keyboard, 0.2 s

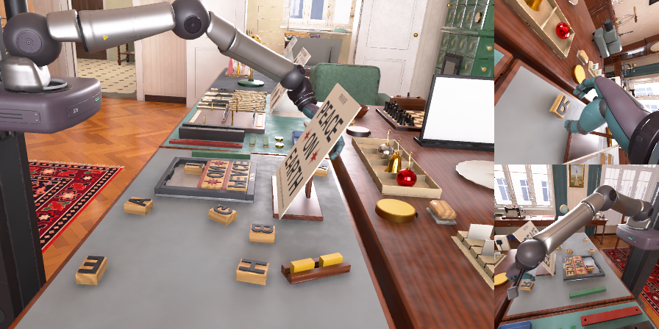R 227 372 1077, -13 91 -39, 95 0 -30, 59, tips 15 10 124, 24 84 125, 6 84 125, -10 40 66, -21 39 60. Base. Camera 434, 2 36 93, 100 -5 0

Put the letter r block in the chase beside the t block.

> f2 w1
